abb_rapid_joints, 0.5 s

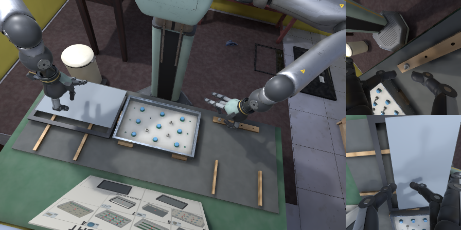R joints 112 49 -127 112 -66 6 -31, 484 -287 946, 0 0 -100, -100 0 0, 28, tips 0 -24 145, 23 101 131, 0 22 147, -23 101 131. L joints 99 73 -121 120 -66 9 6, 353 314 891, -17 -26 -95, 61 73 -31, 29, tips 0 25 129, 23 -102 130, 0 -21 131, -23 -99 132. Torso joints 771. Base. Camera 791 114 1608, -48 -1 -88, -21 97 11
T_ROB_R: MoveAbsJ [112.4,49.4,-126.9,112.0,-66.5,6.3,-30.8], vmax, fine, tool0;
T_ROB_R: g_MoveTo 28.2;
T_ROB_R: Set_thumb [0.0,-24.1,144.8];
T_ROB_R: Set_index [23.0,100.7,130.9];
T_ROB_R: Set_middle [0.0,21.8,146.7];
T_ROB_R: Set_ring [-23.0,100.7,131.0];
T_ROB_L: MoveAbsJ [98.9,73.1,-120.6,120.4,-65.9,8.9,5.8], vmax, fine, tool0;
T_ROB_L: g_MoveTo 28.6;
T_ROB_L: Set_thumb [0.0,25.0,129.4];
T_ROB_L: Set_index [23.0,-102.1,129.5];
T_ROB_L: Set_middle [0.0,-21.3,130.7];
T_ROB_L: Set_ring [-23.0,-99.4,132.0];
Set_torso [771.0];
Set_base [0.0,0.0,0.0];

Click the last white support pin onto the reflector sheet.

T_ROB_R: Set_thumb [0.0,-24.2,145.1];
T_ROB_R: Set_index [23.0,103.2,128.5];
T_ROB_R: Set_middle [0.0,22.2,146.8];
T_ROB_R: Set_ring [-23.0,103.3,128.4];
T_ROB_L: MoveAbsJ [100.7,73.2,-119.0,127.1,-69.4,1.1,20.6], vmax, fine, tool0;
T_ROB_L: g_MoveTo 27.0;
T_ROB_L: Set_thumb [0.0,22.9,128.6];
T_ROB_L: Set_index [23.0,-102.4,130.0];
T_ROB_L: Set_middle [0.0,-22.3,131.4];
T_ROB_L: Set_ring [-23.0,-102.3,129.3];
Set_base [0.1,0.0,0.0];
